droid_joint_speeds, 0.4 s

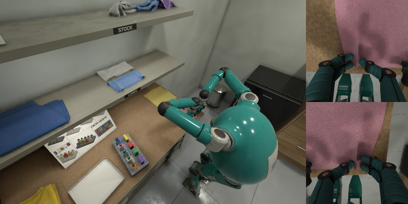R joints 113 61 -91 134 -94 75 6, 350 -113 17, 0 -1 -100, 3 -100 1, 13, tips 0 -14 143, 12 17 145, -12 16 145. L joints 117 43 -90 124 -92 75 18, 348 20 17, 0 1 -100, 4 -100 -1, 12, tips 0 14 143, 12 -16 145, -12 -16 145. Torso joints 394. Base. Camera 48 768 949, 50 -51 -70, -68 -73 5

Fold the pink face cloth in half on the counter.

[0.00, -0.01, 0.00, 0.00, 0.00, 0.00, 0.01, 0.93, 0.000, 0.006, 0.002, 0.000, -0.003, 0.000, 0.000, -0.003, 0.000, 0.00, -0.01, 0.00, -0.01, 0.00, 0.00, 0.00, 0.93, 0.000, -0.003, 0.002, 0.000, 0.004, 0.001, 0.000, 0.003, 0.001, 0.000, 0.000, 0.000, 0.000]
